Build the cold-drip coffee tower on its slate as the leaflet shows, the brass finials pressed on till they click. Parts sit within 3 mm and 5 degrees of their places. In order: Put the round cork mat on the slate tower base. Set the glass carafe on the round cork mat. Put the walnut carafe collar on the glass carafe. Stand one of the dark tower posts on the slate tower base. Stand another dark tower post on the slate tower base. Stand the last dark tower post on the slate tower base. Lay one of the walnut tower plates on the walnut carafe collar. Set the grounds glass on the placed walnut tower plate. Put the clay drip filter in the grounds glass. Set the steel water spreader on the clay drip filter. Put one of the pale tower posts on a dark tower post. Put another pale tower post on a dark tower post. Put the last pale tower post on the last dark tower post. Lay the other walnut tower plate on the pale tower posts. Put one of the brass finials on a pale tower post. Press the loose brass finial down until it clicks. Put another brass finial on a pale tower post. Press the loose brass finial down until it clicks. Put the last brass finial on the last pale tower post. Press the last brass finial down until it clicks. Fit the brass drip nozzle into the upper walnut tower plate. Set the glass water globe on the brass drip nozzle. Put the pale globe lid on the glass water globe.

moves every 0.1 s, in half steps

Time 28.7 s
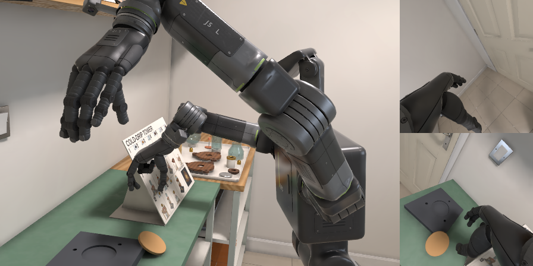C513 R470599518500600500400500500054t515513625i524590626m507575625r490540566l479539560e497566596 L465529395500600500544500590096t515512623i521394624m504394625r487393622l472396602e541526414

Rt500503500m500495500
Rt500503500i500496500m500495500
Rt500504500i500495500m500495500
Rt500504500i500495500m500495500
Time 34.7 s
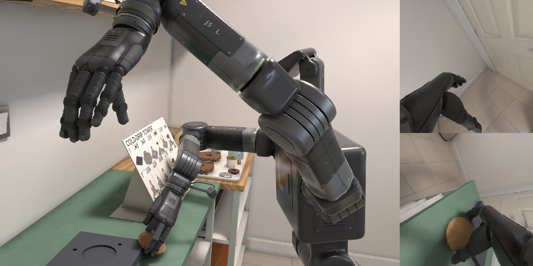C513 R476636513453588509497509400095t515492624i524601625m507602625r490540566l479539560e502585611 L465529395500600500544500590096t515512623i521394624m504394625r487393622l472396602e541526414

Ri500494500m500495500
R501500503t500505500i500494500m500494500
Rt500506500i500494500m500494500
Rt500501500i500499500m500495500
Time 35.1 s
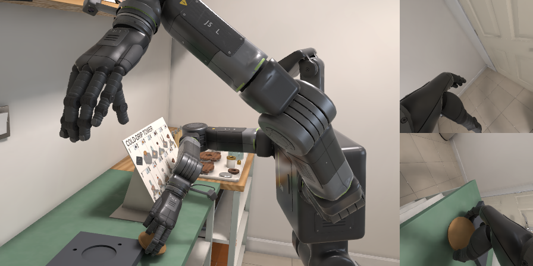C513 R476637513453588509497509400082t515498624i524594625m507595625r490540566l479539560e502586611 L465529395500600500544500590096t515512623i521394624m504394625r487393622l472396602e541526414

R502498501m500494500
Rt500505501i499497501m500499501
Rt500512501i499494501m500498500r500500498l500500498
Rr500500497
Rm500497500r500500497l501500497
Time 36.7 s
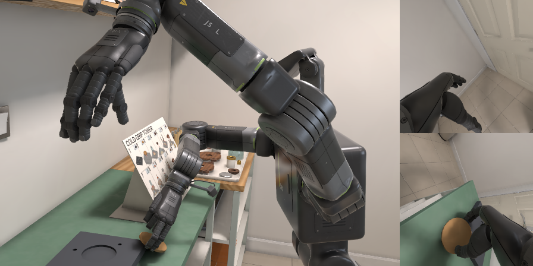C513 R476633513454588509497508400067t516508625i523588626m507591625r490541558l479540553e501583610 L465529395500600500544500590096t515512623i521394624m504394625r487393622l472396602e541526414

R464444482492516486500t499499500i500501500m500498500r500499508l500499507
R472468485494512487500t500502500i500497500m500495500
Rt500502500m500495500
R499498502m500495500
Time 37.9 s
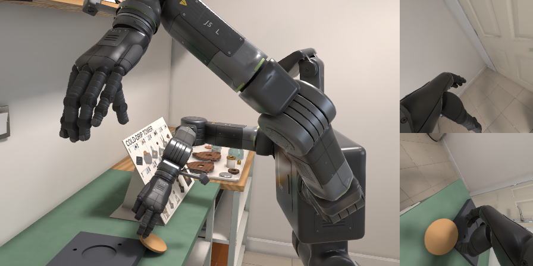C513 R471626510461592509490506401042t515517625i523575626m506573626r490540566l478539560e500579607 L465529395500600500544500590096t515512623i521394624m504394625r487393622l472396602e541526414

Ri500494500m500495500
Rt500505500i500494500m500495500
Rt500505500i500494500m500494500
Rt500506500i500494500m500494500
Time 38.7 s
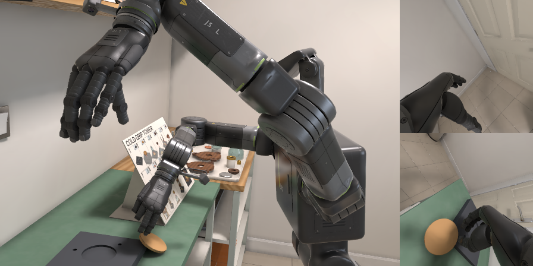C513 R471626510461592509490506401014t516530625i523559626m506559626r490540566l478539560e500579607 L465529395500600500544500590096t515512623i521394624m504394625r487393622l472396602e541526414

Rt499506499i500493499m500494499
Rt499506499i500493499m500494499
R503496503500498500500t500498500i500507500m500507500
R508490507499494502500t500491500i500512500m500515500
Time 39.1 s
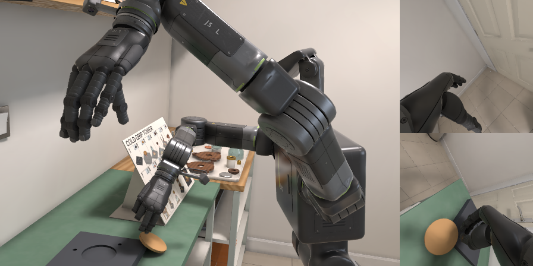C513 R471626510461592509490506401003t515536624i524553625m506554625r490540566l478539560e500579607 L465529395500600500544500590096t515512623i521394624m504394625r487393622l472396602e541526414

R515482512496488505500t500485500i500518500m500518500
R522476519495478507500t500483500i500519500m500518500
R527480524495474509500t500482500i500520500m500518500
R525498523495474507500t500482500i500519500m500518500
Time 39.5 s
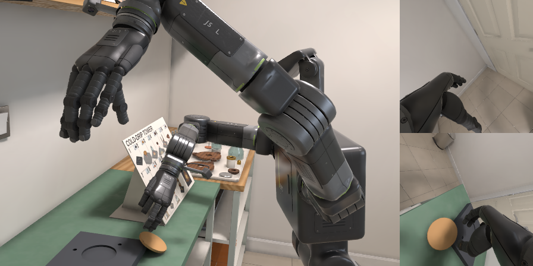C513 R474622513456590501503503400046t515516625i524577626m507578625r490540566l478539560e503578614 L465529395500600500544500590096t515512623i521394624m504394625r487393622l472396602e541526414

R519516518496480505500t500482500i500518500m500517500
R509526510t500483500i500517500m500517500
R505524504499496502500t500486499i500510500m500514500
R504516501i500506499m500508500
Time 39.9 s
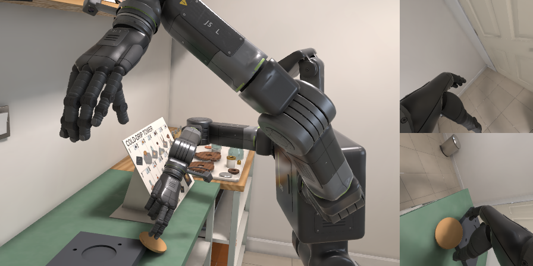C513 R476626515454589496512501401091t515494625i524600626m507600625r490540566l478539560e505582618 L465529395500600500544500590096t515512623i521394624m504394625r487393622l472396602e541526414

R502506501i500503500
R501502503
hold
hold
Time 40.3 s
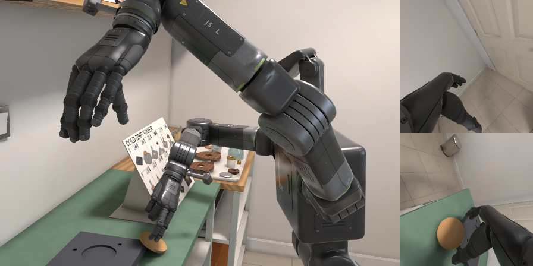C513 R476628515454589496512501401096t515491624i524603625m507603625r490540566l478539560e505582618 L465529395500600500544500590096t515512623i521394624m504394625r487393622l472396602e541526414

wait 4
R504508501
R504518501
R504530501
R502536501
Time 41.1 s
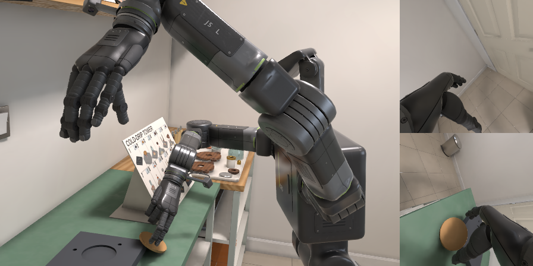C513 R476631515454589496512501401096t515491624i524603625m507603625r490540566l478539560e505585618 L465529395500600500544500590096t515512623i521394624m504394625r487393622l472396602e541526414

R502536501
R501528503t500505501i500497500m500498500
R503518503t500507501i500495500m500495500
R503508503i500495500
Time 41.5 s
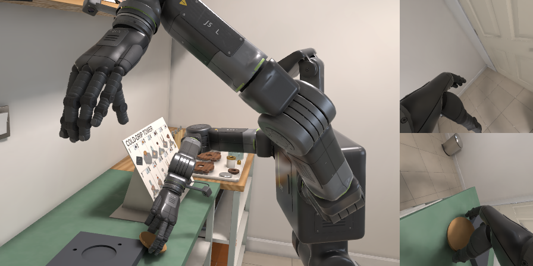C513 R476638515454589496512502401090t515495625i524599626m507600625r490540566l478539560e506588617 L465529395500600500544500590096t515512623i521394624m504394625r487393622l472396602e541526414

R502502501t500504500i500495500m500495500
Rt500503500i500495500m500495500
Rt500499500i500501500m500495500
Ri500501500m500495500
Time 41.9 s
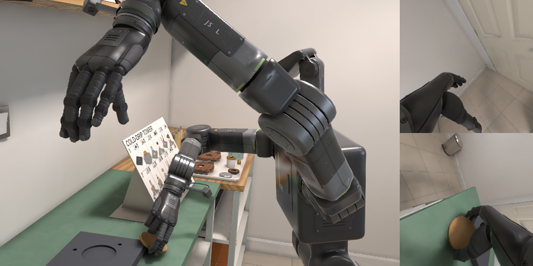C513 R476638515454589496512501401083t515497624i524595625m507595625r490540566l478539560e506589617 L465529395500600500544500590096t515512623i521394624m504394625r487393622l472396602e541526414

Rt500504500i500497500m500499500
Rt500511501i500494501m500499500r500500497l501500498
Rt500510501
Rm500497500r500500497l501500497
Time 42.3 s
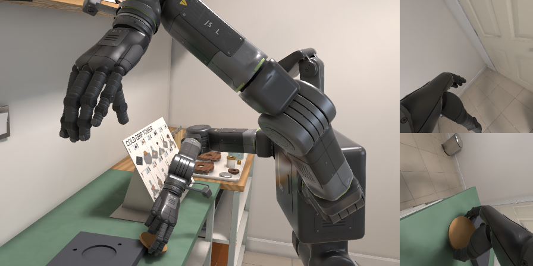C513 R476638515454589496512502401081t515499625i524595626m507595625r490540564l479539558e506589617 L465529395500600500544500590096t515512623i521394624m504394625r487393622l472396602e541526414

Ri499495500m500496500r500500497
R501492503l500500498
R501482503r500500497l500500498
R498464499499502497500e494474498
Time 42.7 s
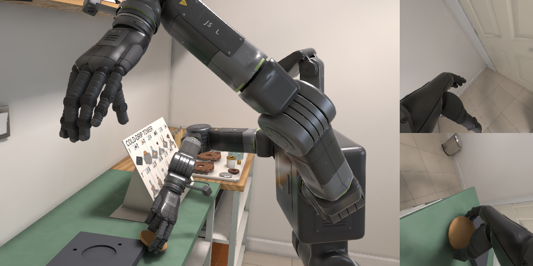C513 R476636515454589496512501401081t515499625i524595625m507595625r490540560l479540555e506588618 L465529395500600500544500590096t515512623i521394624m504394625r487393622l472396602e541526414

R490446494498506495500r500501498l500501498
R472440483498512489500
R453450471496520481500
R439464463496526477500r499501499l500501498
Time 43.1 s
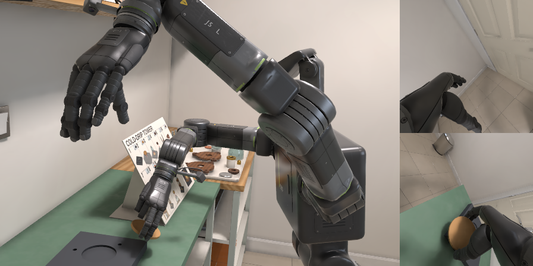C513 R470626510463593498502499400081t515499625i524594625m506595625r490541559l479541553e502582613 L466529395500600500544500590096t515512623i521394624m504394625r487393622l472396602e541526414

R435478464497528475500
R433486463495528474500
R435494464494528476500
R437498465494528476500e481498433
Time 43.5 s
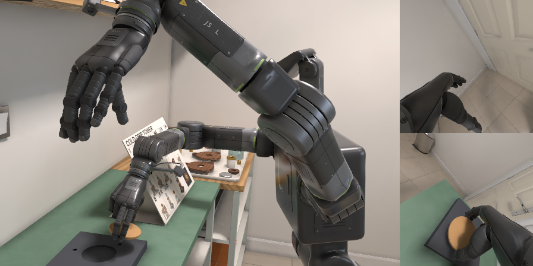C513 R456624503481598501482497402081t515499625i524594625m506595625r490542558l478541552e497581600 L465529395500600500544500590096t515512623i521394624m504394625r487393622l472396602e541526414

R435504464496528477500
R437514465496526477500
R444532467495524479500
R457538477498518484500
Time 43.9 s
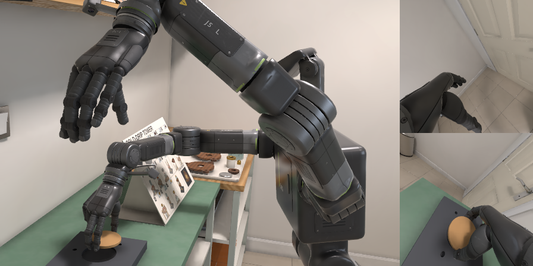C513 R445629495498600500464499407081t515499625i524595625m506595625r490542558l478541552e495583586 L465529395500600500544500590096t515512623i521394624m504394625r487393622l472396602e541526414

R477538489498512493500
R492526499
R501516503
R501506503
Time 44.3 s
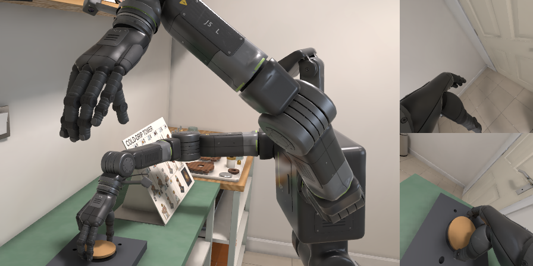C513 R443634494500600500461500408081t515499625i524595625m506595625r490542558l478541552e495586582 L466529395500600500544500590096t515512623i521394624m504394625r487393622l472396602e541526414

hold
hold
hold
hold
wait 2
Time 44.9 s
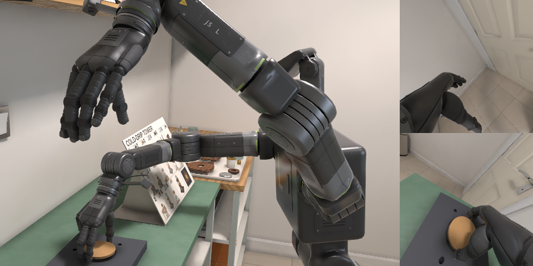C513 R442634494500600500461500408081t515499625i524595625m506595625r490542558l478541552e495586582 L465529395500600500544500590096t515512623i521394624m504394625r487393622l472396602e541526414

hold
R503496503
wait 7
R504502501
R504504501
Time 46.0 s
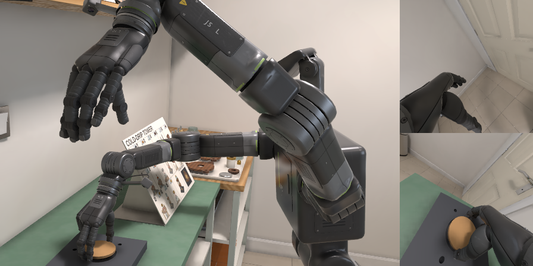C513 R443634494500600500461500408081t515499625i524595625m506595625r490542558l478541552e495586582 L465529395500600500544500590096t515512623i521394624m504394625r487393622l472396602e541526414

R503504503
R501502503
hold
hold
R501498503t501504500i500498500m500498500
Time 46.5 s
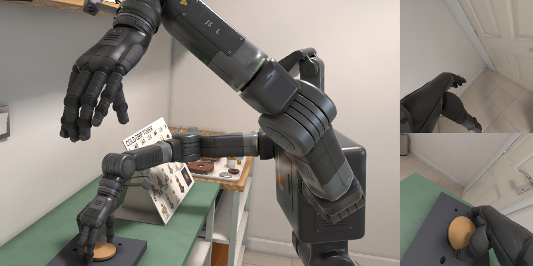C513 R443635494499600500461499408081t515499625i524594625m507594625r490542558l478541552e495587582 L466529395500600500544500590096t515512623i521394624m504394625r487393622l472396602e541526414

Rt500501500i500501500m500500501
R501496503t500499500m500501500
Rt500499500i500502500m500502500
Rt500498500i500502500m500503500
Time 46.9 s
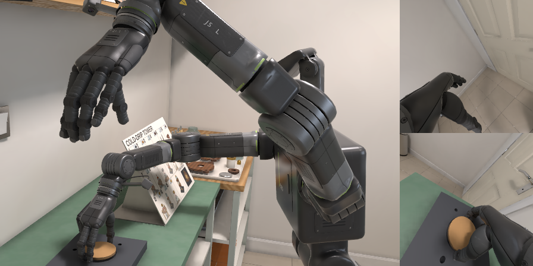C513 R443635495500600500461500408084t515497624i524596625m507596625r490542558l478541552e495587582 L465529395500600500544500590096t515512623i521394624m504394625r487393622l472396602e541526414

Rt500497500i500503500m500503500
Ri500503500m500505500
R504498501m500503500
Ri500502500r500499503l501498502
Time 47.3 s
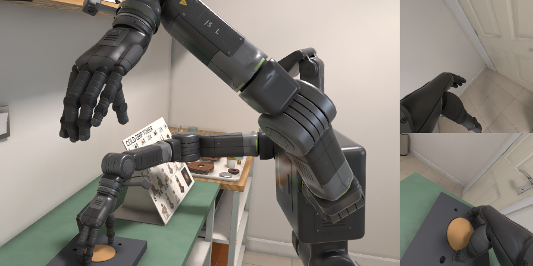C513 R443635494500600500461500408091t515494624i524600625m507600625r490542558l478541552e495587582 L465529395500600500544500590096t515512623i521394624m504394625r487393622l472396602e541526414

Ri500501500r500499505l501498503
Rr500500504l501498503
Rr500500502l500500502
Rr500500502l500500502
hold
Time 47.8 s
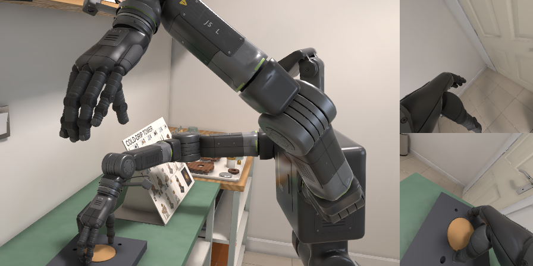C513 R443635494500600500461500408092t515494624i524601625m507601625r490541563l479539556e495587582 L465529395500600500544500590096t515512623i521394624m504394625r487393622l472396602e541526414

Rl500500502
hold
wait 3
R502484501t500505500i500495500m499496500r500499502l501500502
R502468501t500510500i500489500m500491500
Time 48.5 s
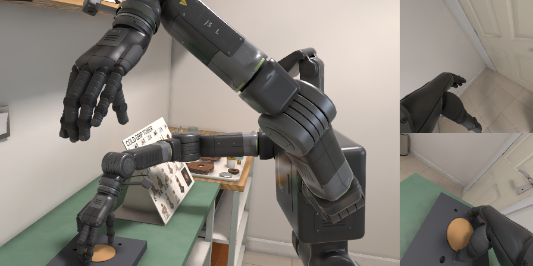C513 R443634494500600500461500408086t515497624i524597625m506598625r490540565l479539559e495587582 L465529395500600500544500590096t515512623i521394624m504394625r487393622l472396602e541526414

R502440501t500512500i500487500m500488500e495464496
R503418503t500510500i500494500m500488500
R501396503t500505500i500497500m500498500l500500499
R501386503i500497500m500499500l500499500
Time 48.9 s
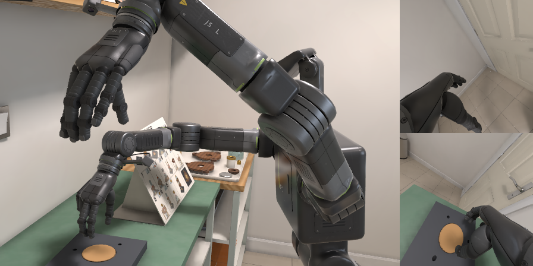C513 R443616494499600500461500408065t515508624i524588625m506588625r490540566l479539559e494578582 L465529395500600500544500590096t515512623i521394624m504394625r487393622l472396602e541526414

R502380501t500502500i500498500m500499500l500499500
R502380501t500506500i500497500m500495499r500500498l500500499e502434477
R504382501t500501500i500499500m500499500r500501500l500501500e507432477
R503384508t500499500i500499500m500499500r500500501
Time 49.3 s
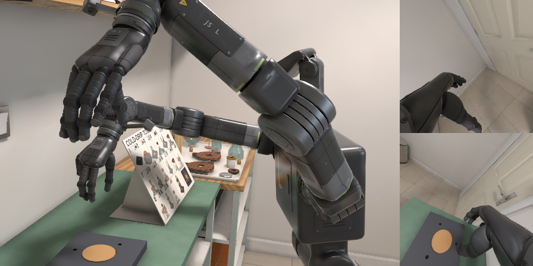C513 R443592494500600500461500408059t515511624i524585625m506585625r490540565l478539559e495565579 L465529395500600500544500590096t515512623i521394624m504394625r487393622l472396602e541526414

R513398527500506500500r500500501
R523418550501512498500
R533444580500520500500
R543466598500524500500e519482604
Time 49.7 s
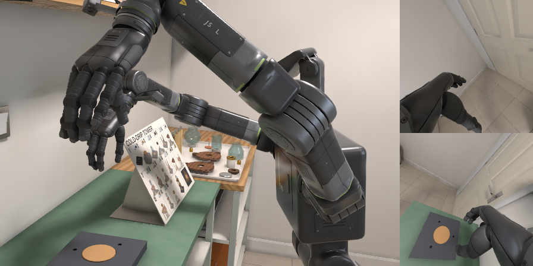C513 R448578506499600500452500412061t515509624i524585625m506585625r490540566l478539560e497557586 L465529395500600500544500590096t515512623i521394624m504394625r487393622l472396602e541526414

R548486609500526500500e528490616
R550496610501526498500e536498613
R550504610501526498500e541504608
R548510609500526500500e547510604
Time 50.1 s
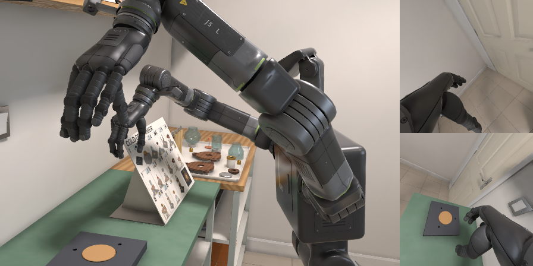C513 R457577528499600500437500423061t515509624i524585625m506585625r490540566l478539560e504556610 L466529395500600500544500590096t515512623i521394624m504394625r487393622l472396602e541526414

R548514607500526500500e554510598
R548514609501528498500
R548512609499526497500
R548514609499526497500
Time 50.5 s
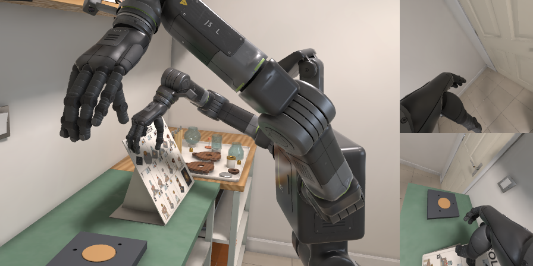C513 R467580550499600499423499436061t515509624i524585625m506585625r490540566l478539560e517559630 L466529395500600500544500590096t515512623i521394624m504394625r487393622l472396602e541526414

R548514609501526498500
R548512607503526499500e579518572
R547512606500526500500e589518565
R547512606500526500500
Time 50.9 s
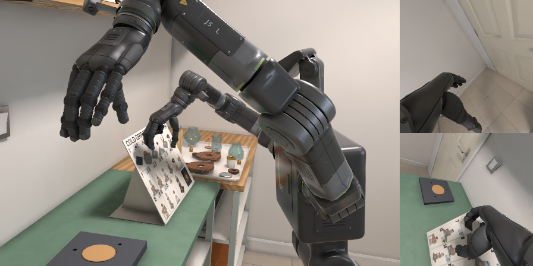C513 R476583572499600500412499452061t515509624i524585625m506585625r490540566l478539560e534563645 L466529396500600500544500590096t515512623i521394624m504394625r487393622l472396602e541526414

R548514609500526500500
R548512607501526498500
R547512606501526498500
R547512604501526498500
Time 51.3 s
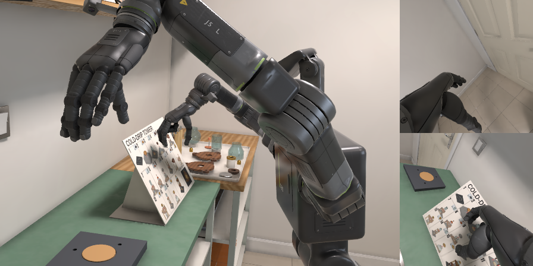C513 R486586594499600500405499469061t515509624i524585625m506585625r490540566l478539560e554570655 L465529396500600500544500590096t515512623i521394624m504394625r487393622l472396602e541526414

R548512607500528500500
R547512606502526501500
R547512606502526501500
R547512604500526500500e592532501
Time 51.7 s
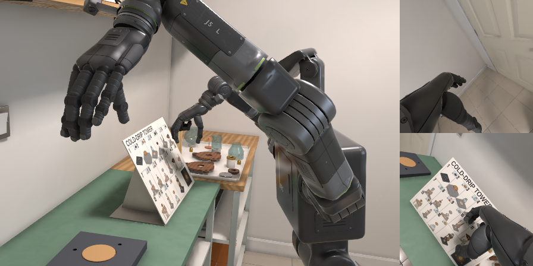C513 R496589616498600500401498488061t515509624i524585625m506585625r490540566l478539560e576577658 L466529396500600500544500590096t515512623i521394624m504394625r487393622l472396602e541526414

R547512604500526500500e584534494
R545512605501526498500
R547514606501528498500
R545512604502526501500
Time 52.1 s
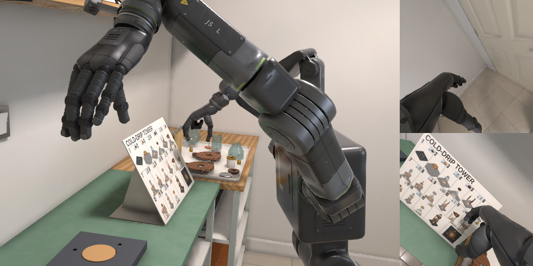C513 R505592638499600500400499507061t515509624i524585625m506585625r490540566l478539560e593583656 L466529396500600500544500590096t515512623i521394624m504394625r487393622l472396602e541526414

R547512606502526501500e560524483
R547512606500526500500e548522482
R547514606500528500500e543518483
R545514605502528501500e536512484
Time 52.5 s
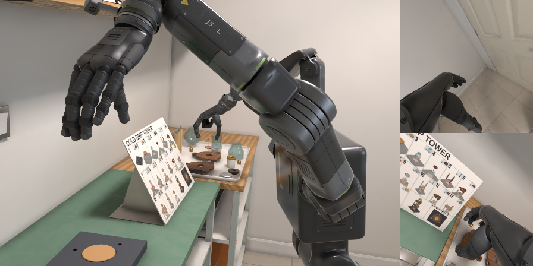C513 R515595660498600500403498526061t515509624i524585625m506585625r490540566l478539560e604588653 L466529396500600500544500590096t515512623i521394624m504394625r487393622l472396602e541526414

R545512605503528499500e531508486
R545512605501526498500e526506489
R545512604500526500500e521506491
R547512606502528501500
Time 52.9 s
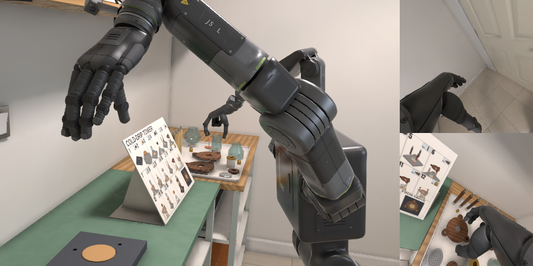C513 R524598682499600500410499544061t515509624i524585625m506585625r490540566l478539560e610589650 L466529396500600500544500590096t515512623i521394624m504394625r487393622l472396602e541526414

R545512605502528501500
R547512606502526501500
R545512605502526501500e495500502
R545512605503528499500
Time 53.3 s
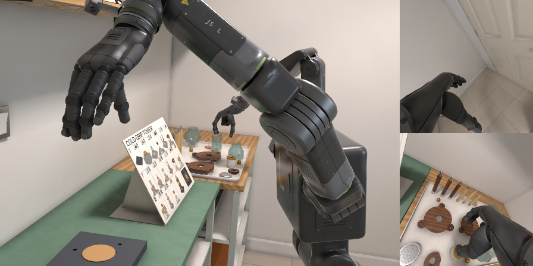C513 R534601704498600500420499560061t515509624i524585625m506585625r490540566l478539560e611589650 L466529396500600500544500590096t515512623i521394624m504394625r487393622l472396602e541526414

R542510607503528499500
R543510605502526501500
R544512603502526501500
R544512603503526499500
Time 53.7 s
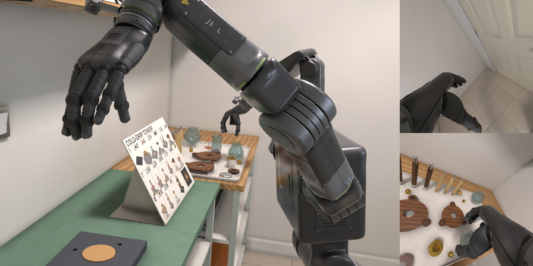C513 R544604726498600500433499574061t515509624i524585625m506585625r490540566l478539560e607586652 L466529396500600500544501590096t515512623i521394624m504394625r487393622l472396602e541526415

R543514605503526499500
R542522602502526501500
R536534589502524501500
R528544571503520499500
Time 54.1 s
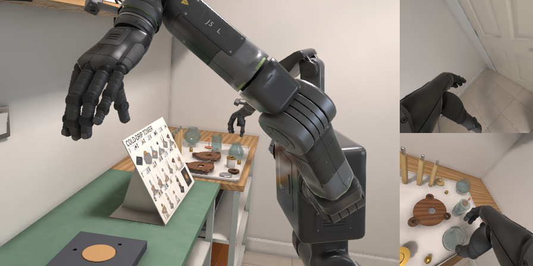C513 R552611746498600500446499584061t515509624i524585625m506585625r490540566l478539560e596582656 L466529396500600500544501590096t515512623i521394624m504394625r487393622l472396602e541526414

R517542545503512499500
R507536522503506499500
R500522506
R498510499
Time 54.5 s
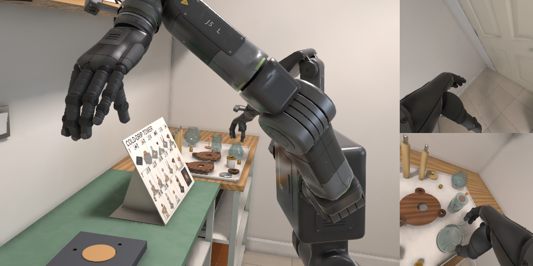C513 R554618751499600501450499587061t515509624i524585625m506585625r490540566l478539560e590582657 L466529396500600500544501590096t515512623i521394624m504394625r487393622l472396602e541526414

hold
hold
hold
R498498499
hold
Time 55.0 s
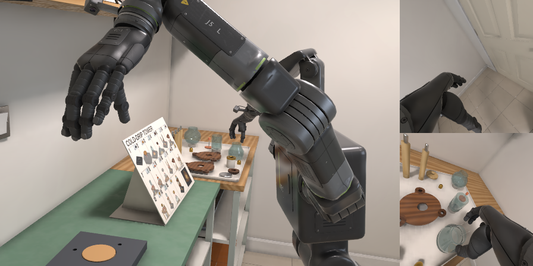C513 R554618751499600501450499587061t515509624i524585625m506585625r490540566l478539560e591582657 L466529396500600500544500590096t515512623i521394624m504394625r487393622l472396602e541526414

hold
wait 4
R498496495
R498496493
hold
